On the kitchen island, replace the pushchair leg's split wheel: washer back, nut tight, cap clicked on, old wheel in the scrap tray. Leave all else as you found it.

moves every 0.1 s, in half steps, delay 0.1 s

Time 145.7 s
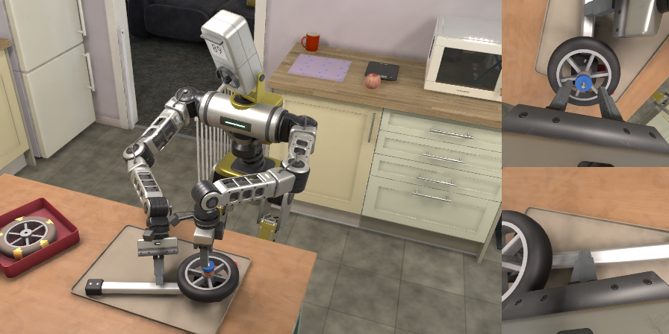C534 R442769492508577437401500487000e412729594 L475745495499600499509501600048e534702536

L500470500501490503489
L505470511497490508500
L512480518495484511500
L517500521493476517500
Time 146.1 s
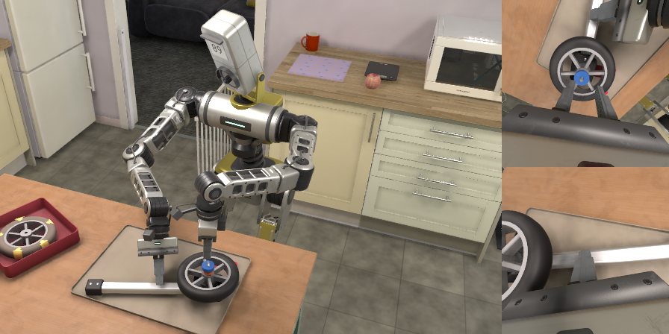C534 R442769492508577436401500487000e411730594 L477738497494600497496503600037e540700535

R500520500504500501500 L517516526493472522500
L517522528493470522500
L517522528491470521500
L518522527491472521500
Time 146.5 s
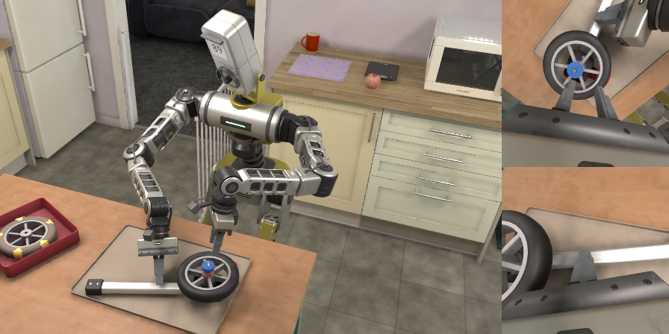C534 R442769492508577436401500487000e412730594 L481742503480597487473507596037e557705535

L520522528493472522500
L520520528494470520500
L518520527492470519500
L518520524491470521500
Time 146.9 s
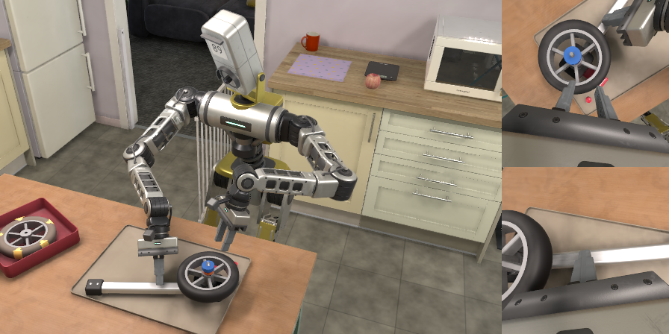C534 R442769492508577436401500487000e412730594 L485746509471593477454507589037e568708537

L516520520493470522500
L513520516493470522500
L511520512491472521500
L511520509492474519500
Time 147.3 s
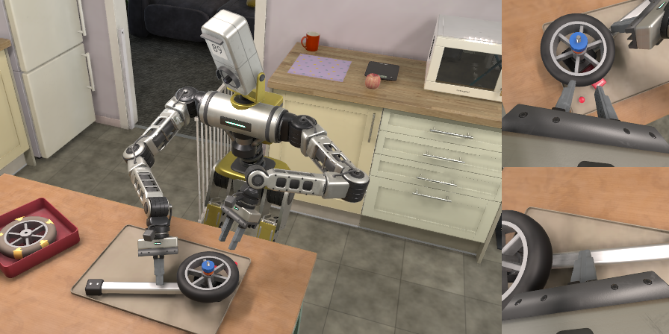C534 R442769492508577436401500487000e412730594 L488750514463585463434504575037e579712541

L511532512494478516500
L516564520
L517580521
L511566512
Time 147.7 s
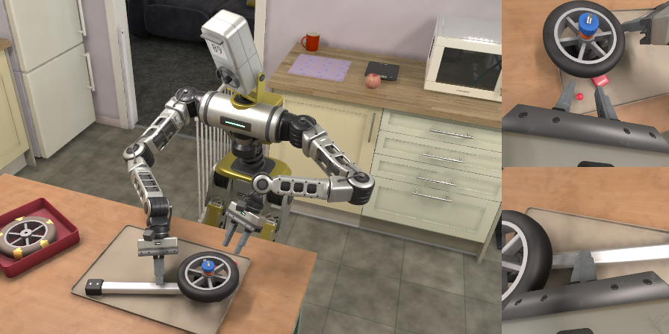C534 R442769492508577436401500487000e412730594 L492762518460580455426500567037e586719545

L504542505
L500520500
hold
hold
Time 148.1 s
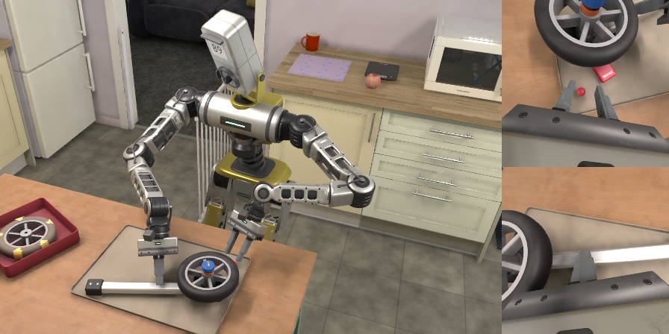C534 R442769492508577436401500487000e412730594 L492767519460580456426500567037e586721546

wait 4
L499502494
hold
hold
hold
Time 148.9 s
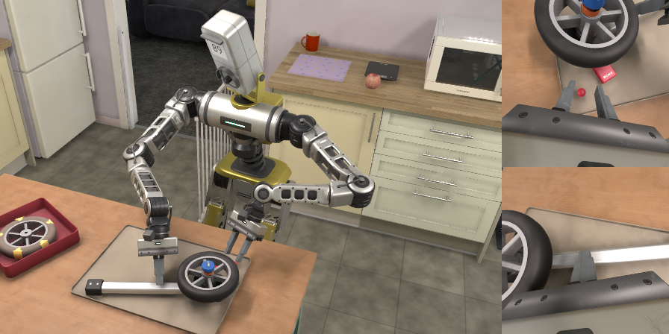C534 R442769492508577436401500487000e412730594 L492767519460580456426500567037e586721546

L503512495
L506524494
L506534494
L501536496e497506501
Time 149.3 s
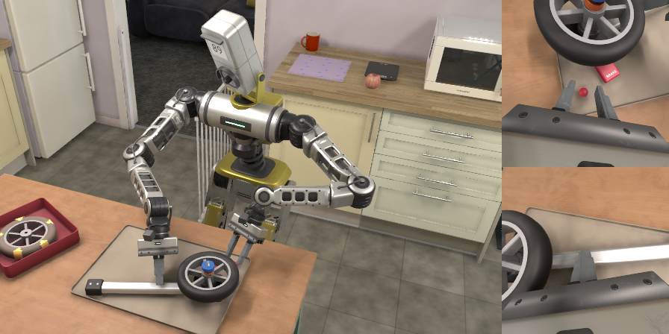C534 R442769492508577436401500487000e412730594 L493771518460580456426500567037e587723547

L499530497
L498520499
L500512500
hold
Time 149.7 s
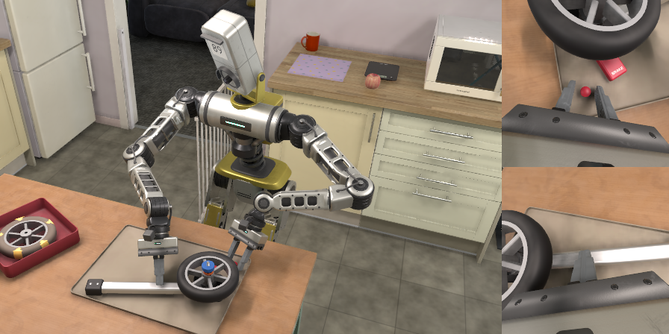C534 R442769492508577436401500487000e412730594 L493776518460580456426500567037e586724547

L499502497
L499502497500500500463
hold
hold
hold
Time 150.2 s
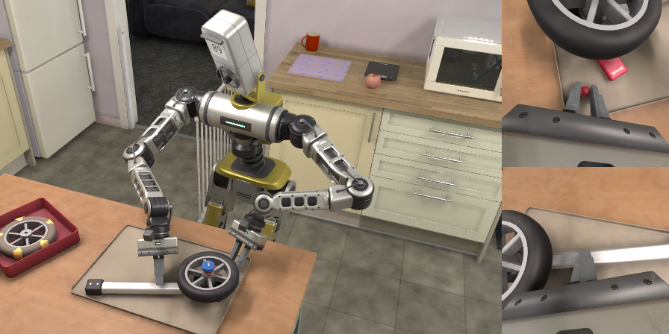C534 R442769492508577436401500487000e412730594 L493776518460580455426500567018e586724547

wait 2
L499488497
L499472497
L498448496
L497426493
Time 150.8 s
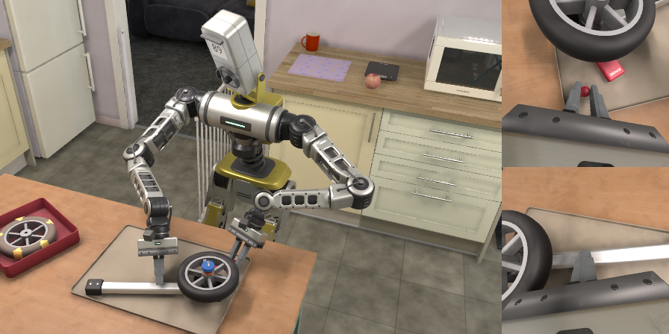C534 R442769492508577436401500487000e412730594 L493773518460580455426500567018e587723546

L493414488
L487410479
L479414469e474462481
L473422458
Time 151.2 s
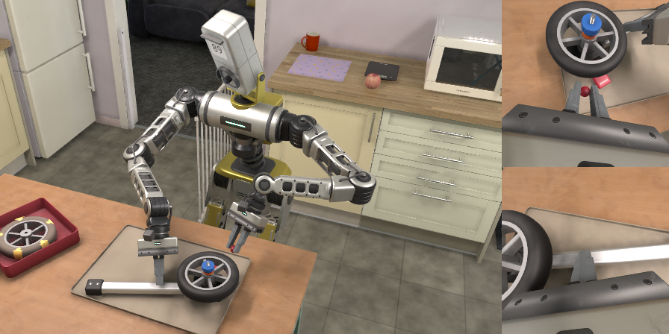C534 R442769492508577436401500487000e412730594 L491752515460580455426500567018e584714543

L465436445
L457450435
L453474433
L459496439
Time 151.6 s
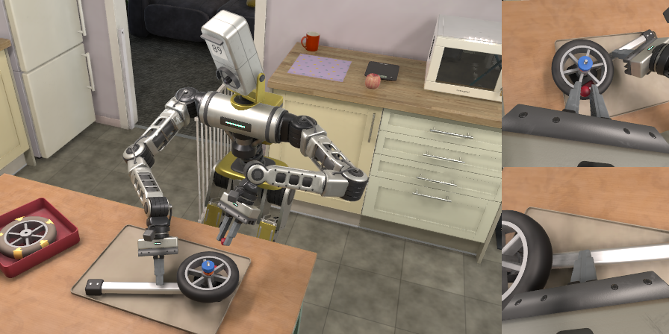C534 R442769492508577436401500487000e412730594 L483739503460581456426500567018e573710538

L474514459
L491526482
L499520494
L499508497
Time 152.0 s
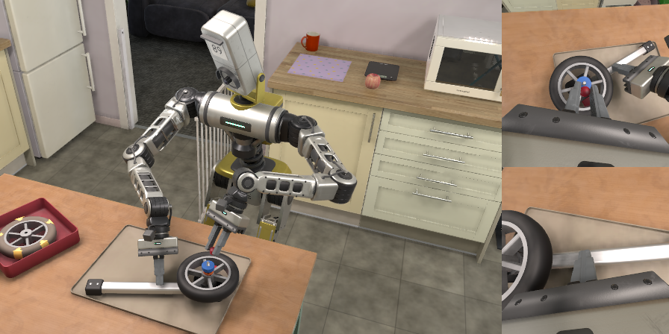C534 R442769492508577436401500487000e412730594 L478741496460580456426500567018e569711537

hold
hold
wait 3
L494506491
L488510482
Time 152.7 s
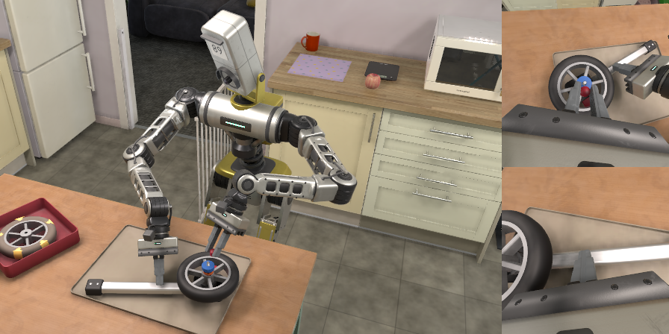C534 R442769492508577436401500487000e412730594 L478742496460580455426500567018e568712537

L486512478
L486512481
L491512489
L496512495
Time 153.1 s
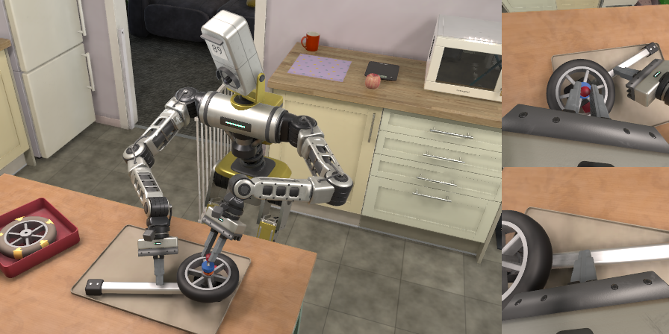C534 R442769492508577436401500487000e412730594 L475744492461580456426500567018e565713536

L499512497
L501512498
L501510498
hold
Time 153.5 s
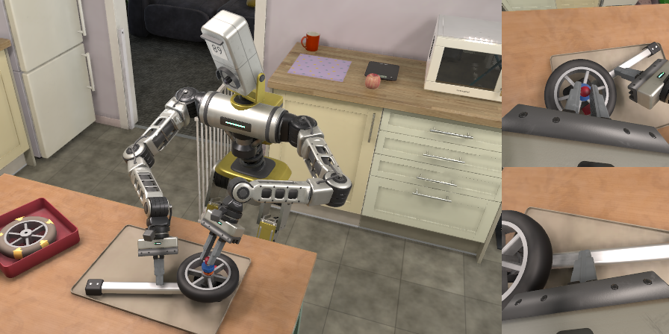C534 R442769492508577436401500487000e412730594 L475746492460580455426500567018e565714536

hold
hold
L501510498
L501516498
L501520498
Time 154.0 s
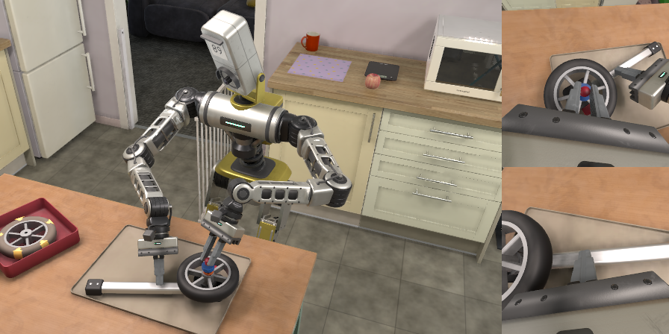C534 R442769492508577436401500487000e412730594 L475747492460580455426500567018e566714536

L501528498
L501534498
L501540498
hold
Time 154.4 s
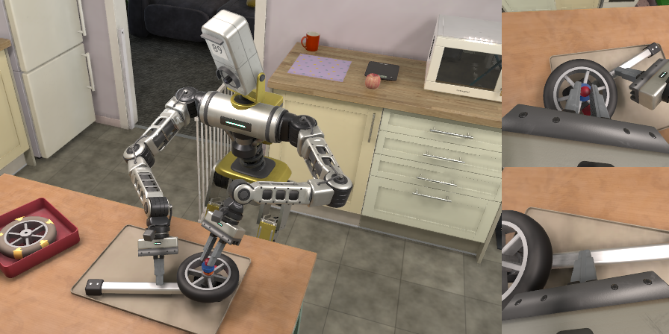C534 R442769492508577436401500487000e412730594 L475747492459579454426501567018e566715537

hold
hold
L501546498
L501550498
L501554498
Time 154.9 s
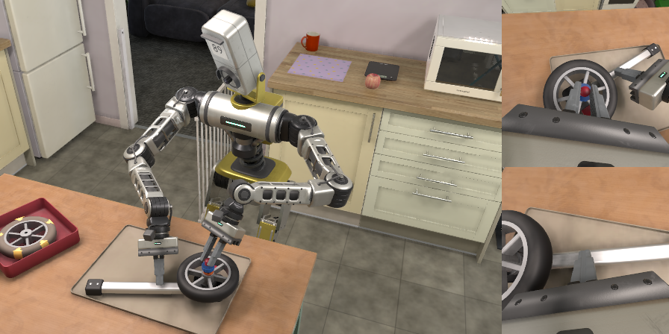C534 R442769492508576436401500487000e412730594 L475747492458578453426501567018e566715537

L501558498
hold
hold
hold
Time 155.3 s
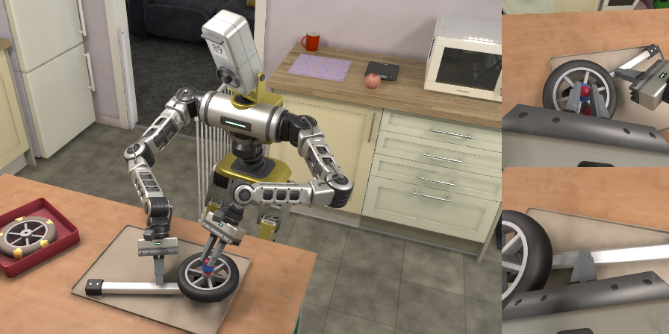C534 R442769492508576436401500487000e412730594 L475747492458577452426501567018e567715537

L503562499
L503568499
hold
hold
hold
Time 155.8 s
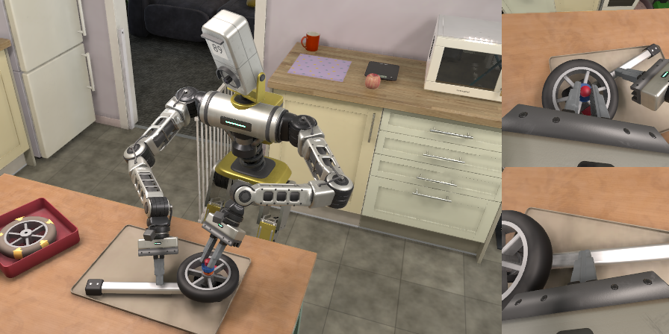C534 R442769492508576436401500487000e412730594 L475748492457577452426500567018e567716537

L503552499
L503542499
R499520502 L503530499
L501518498
L501508498
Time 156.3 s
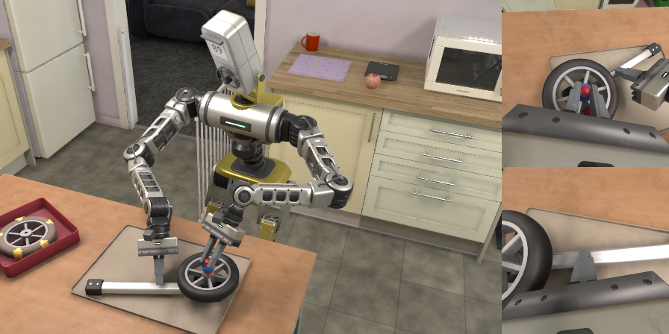C534 R442769492508576436401500487000e411730594 L475748492459578454426500567018e566716537

L503500499e498488499
hold
L501498498
hold
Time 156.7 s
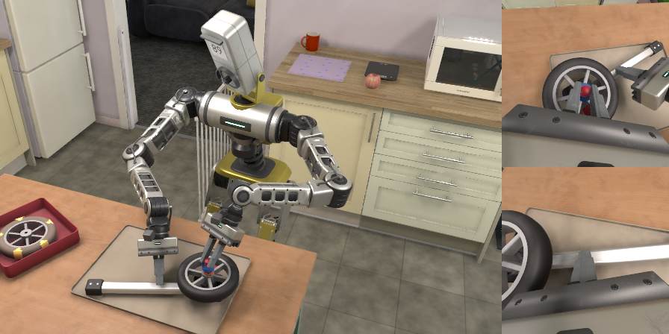C534 R442769492508577436401500487000e411730594 L475748492460580455426500567018e566714536

hold
L499502497500500500500
hold
hold
hold
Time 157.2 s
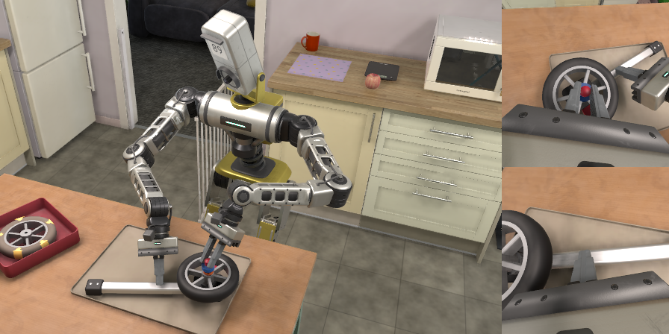C534 R442769492508577436401500487000e412730594 L475748492460580455426500567018e566714536

L499502497500500500500
hold
hold
hold
L499502497502500501519
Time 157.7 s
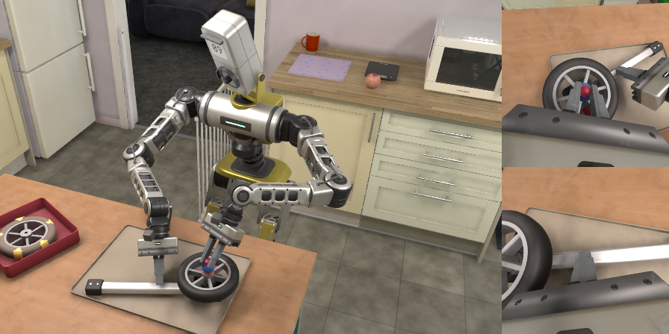C534 R442769492508577436401500487000e411730594 L475748492460579455426501567018e566714536

hold
hold
hold
R499518502 L498500499501500498500
R499506502 L500488500
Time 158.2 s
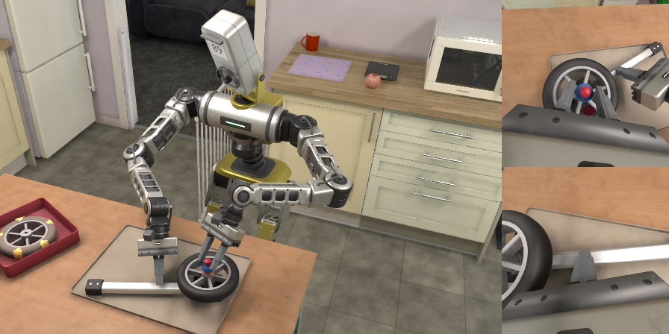C534 R442769492508577436401500487000e411730594 L475748492459579455426500567037e566714536

R499488502 L502472501501502498500
R499456502 L503448502
R499424504500500500540 L509432508501500498523
R496418521500500500540 L528436523
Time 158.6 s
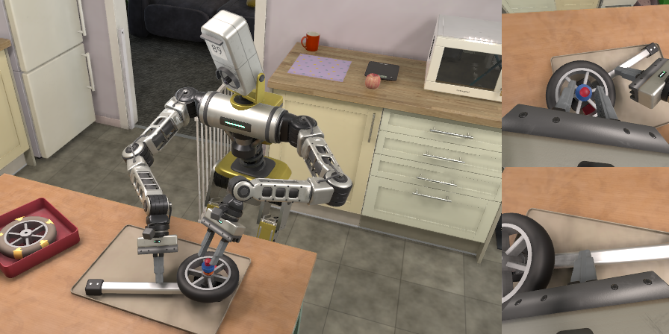C534 R442763492508578437401500487000e410725593 L476740492460580456426500567037e565710536

R491422539500500500540 L547450538500500500500
R486426553500500500520 L555462547
R484430559 L552470544
R484436559 L538480533
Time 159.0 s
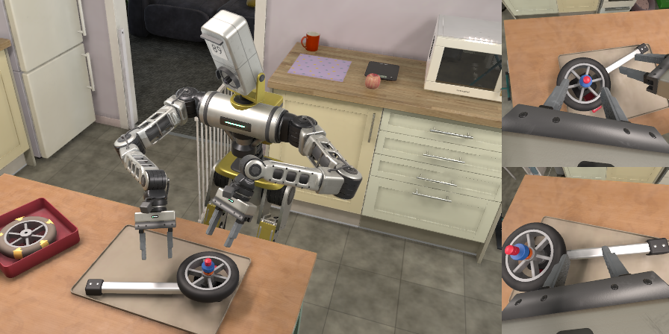C534 R440746502508577437401500487060e401720599 L486729501460580456426500567060e576707539

R486444553 L523490520
R489460538 L510496507
R493476524
R498490511
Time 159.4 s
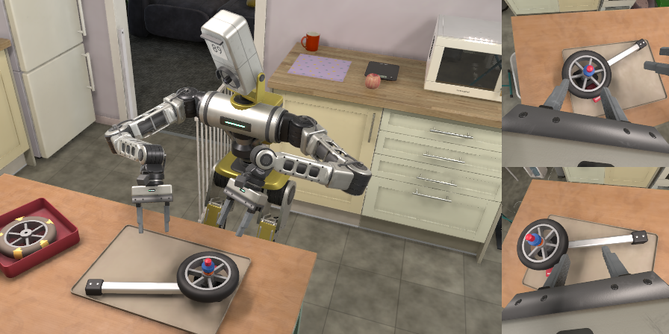C534 R437736511508577437401500487060e396717603 L490727504460580456426500567060e579706541

L500502500
hold
hold
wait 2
L501500503
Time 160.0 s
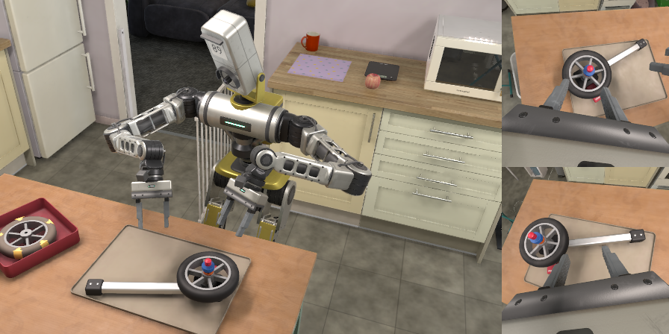C534 R437734512508578437401500487060e395716603 L490727504460580456426500567060e579706541

hold
hold
hold
hold
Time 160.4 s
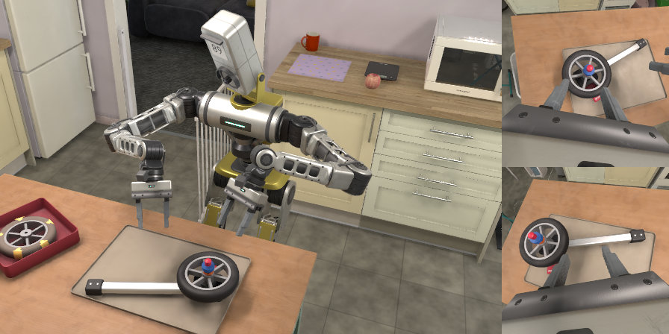C534 R437734512508578437401500487060e395716603 L490727505460580456426500567060e579706541

hold
hold
hold
hold
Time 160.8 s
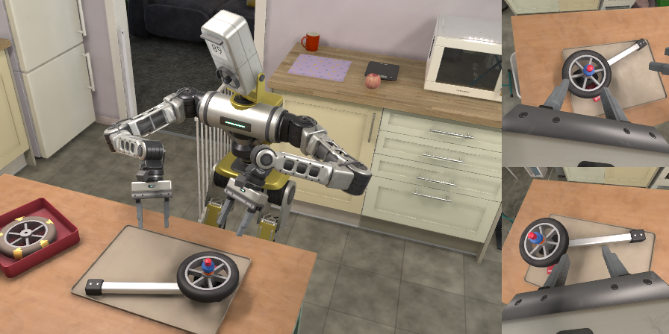C534 R437734512508578437401500487060e395716603 L490727505460580456426500567060e579706541

hold
hold
hold
hold
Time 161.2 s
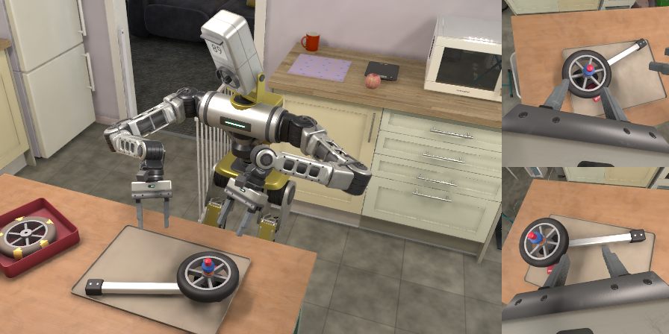C534 R437734512508578437401500487060e395716603 L490727505460580456426500567060e579706541

done
